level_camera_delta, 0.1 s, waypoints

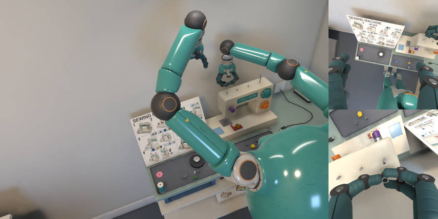R 218 815 1070, 1 100 1, -100 1 4, 1, tips 0 -11 129, 12 8 130, -12 8 131. L 19 535 828, -14 96 24, 90 2 43, 126, tips 0 75 145, 12 -74 147, -12 -74 147. Base. Camera 1136, -11 65 75, 99 17 0

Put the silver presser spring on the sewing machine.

R499503491504500502499t500502499i500499499m500499500 L500501500500500500500 B500500500
